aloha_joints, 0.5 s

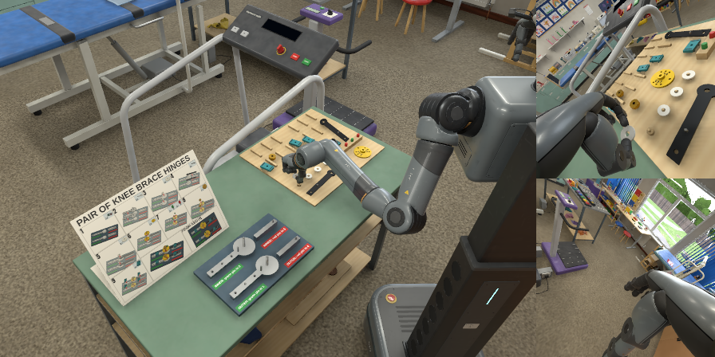R joints 86 79 -53 120 -102 99 -102, 473 -155 475, 0 -1 -100, 94 -34 0, 96, tips 17 -13 122, 29 106 123, 6 107 125, -18 107 121. L joints -34 15 32 116 33 -56 -4, 281 568 77, 1 1 -100, -90 -43 -1, 10, tips 17 -28 107, 25 -63 109, 6 -45 63, -14 -42 56. Torso joints 769. Base. Camera -823 679 1142, 72 -1 -70, -1 -100 0
[-0.597, 0.267, 0.551, 2.025, 0.580, -0.981, -0.076, 0.10, 0.017, -0.028, 0.107, 0.025, -0.063, 0.109, 0.006, -0.045, 0.063, -0.014, -0.042, 0.056, 1.503, 1.377, -0.921, 2.098, -1.787, 1.732, -1.788, 1.00, 0.017, -0.013, 0.122, 0.029, 0.106, 0.123, 0.006, 0.107, 0.125, -0.018, 0.107, 0.121, 0.769, 0.000, 0.000, 0.000]

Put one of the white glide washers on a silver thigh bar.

[-0.789, 0.370, 0.804, 1.899, 1.061, -0.958, -0.421, 0.00, 0.017, -0.032, 0.106, 0.024, -0.058, 0.107, 0.006, -0.045, 0.063, -0.013, -0.043, 0.056, 1.501, 1.378, -0.921, 2.099, -1.788, 1.730, -1.787, 1.00, 0.017, -0.013, 0.122, 0.029, 0.106, 0.124, 0.006, 0.107, 0.125, -0.018, 0.107, 0.121, 0.770, 0.000, 0.000, 0.000]
